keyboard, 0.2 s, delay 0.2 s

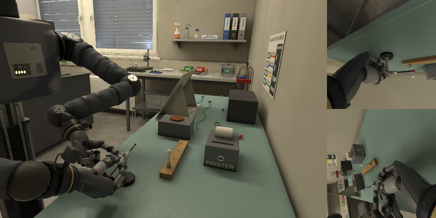R -117 315 495, 29 0 96, 68 71 -21, 4, tips 14 36 124, 23 54 125, 6 56 124, -10 43 56, -22 42 51. L -141 314 536, 97 -2 -22, 7 -92 39, 4, tips 16 -37 124, 24 -57 125, 6 -55 124, -9 -40 59, -21 -40 54. Camera 1244, 1 29 96, 100 -2 0

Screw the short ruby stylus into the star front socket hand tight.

R> x4 L> i5 l1 x4 thumb -1 10 3 index 2 -7 2 middle 0 -4 1 ring 0 0 2 little 0 0 1
